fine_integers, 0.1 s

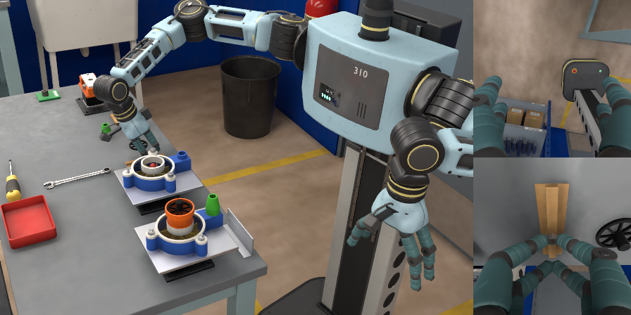R 383 -426 881, -40 9 -91, -21 -98 0, 7, tips 18 -12 131, 19 12 132, -19 6 130, -19 -6 130. L 372 333 1046, 0 0 -100, 0 -100 0, 112, tips 19 66 131, 19 -66 131, -19 -66 131, -19 66 131. Base. Camera 1029 686 1682, -55 -64 -54, -77 64 3
38257,-42572,88073,-30128,3209,6402,740,1825,-1161,13067,1857,1199,13178,-1857,557,12977,-1857,-552,12979,37209,33271,104566,31408,19,-43,11170,1857,6611,13104,1857,-6611,13103,-1857,-6610,13103,-1857,6615,13101,0,0,0

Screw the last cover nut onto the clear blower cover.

38309,-42543,90852,-30395,1956,6474,0,1825,-88,12613,1857,-695,12276,-1857,-700,12353,-1857,681,12344,37209,33277,104564,31399,18,-51,11170,1857,6611,13104,1857,-6611,13103,-1857,-6610,13103,-1857,6614,13101,10,-6,0
